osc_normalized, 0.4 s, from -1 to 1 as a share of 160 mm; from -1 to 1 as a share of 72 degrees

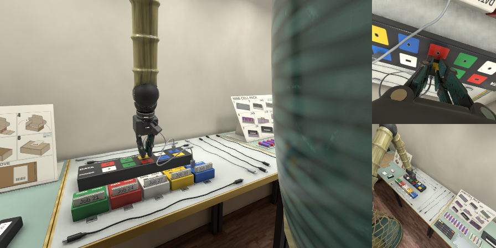R 710 -210 861, 27 -11 -96, 35 94 -1, 15. Base. Camera 153 178 1096, 65 -74 -20, -75 -66 -2

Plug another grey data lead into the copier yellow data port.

[-0.004, -0.007, -0.020, 0.000, 0.000, 0.000, 1.00, 0.000, 0.000, 0.000]
